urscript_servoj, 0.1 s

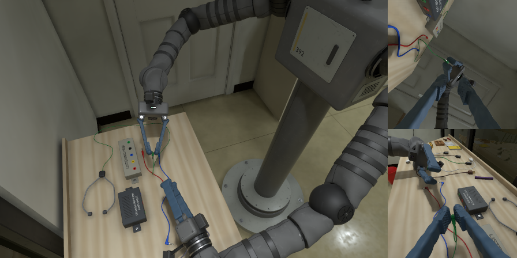R joints 61 42 -76 90 -80 31 -64, 641 -43 120, 37 81 -45, 93 -33 18, 6. L joints 47 21 -34 41 -80 102 -19, 642 99 123, 2 -100 3, 39 4 92, 22. Camera 723 413 784, -28 -56 -78, -89 45 0
servoj([1.0607, 0.7321, -1.3301, 1.5666, -1.3925, 0.5467, -1.1245]) # right
rq_move(242) # right
servoj([0.8221, 0.3628, -0.6018, 0.7175, -1.4032, 1.7796, -0.3322]) # left
rq_move(210) # left

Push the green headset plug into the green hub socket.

servoj([1.2981, 0.7750, -1.5687, 1.6421, -1.7451, 0.6253, -0.3648]) # right
rq_move(255) # right
servoj([0.8289, 0.3789, -0.6088, 0.6988, -1.4025, 1.8099, -0.3565]) # left
